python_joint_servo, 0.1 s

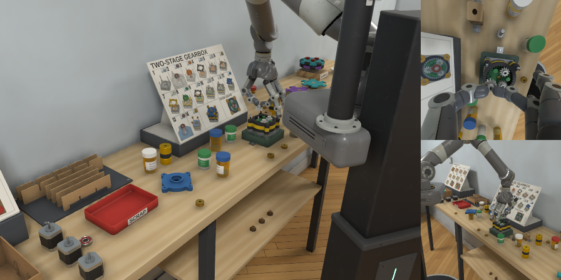R joints -42 52 -51 109 40 57 89, 573 23 133, -1 0 -100, -80 -60 1, 6, tips 0 -16 158, 30 96 176, 0 13 160, -30 95 176. Torso joints 894. Base. Camera -662 644 647, 85 -29 -44, -32 -95 1
arm.servo_j([-0.741, 0.914, -0.894, 1.903, 0.702, 0.988, 1.557])
arm.gripper.move(0.006)
arm.move_thumb(0.000, -0.016, 0.158)
arm.move_index(0.030, 0.096, 0.176)
arm.move_middle(0.000, 0.013, 0.160)
arm.move_ring(-0.030, 0.095, 0.176)
torso.move(0.894)
base.move(0.000, 0.000, 0.000)

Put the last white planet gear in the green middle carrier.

arm.servo_j([-0.715, 0.928, -0.854, 1.908, 0.745, 0.941, 1.503])
arm.gripper.move(0.000)
arm.move_thumb(0.000, -0.013, 0.156)
arm.move_middle(0.000, 0.007, 0.157)
arm.move_ring(-0.030, 0.094, 0.176)
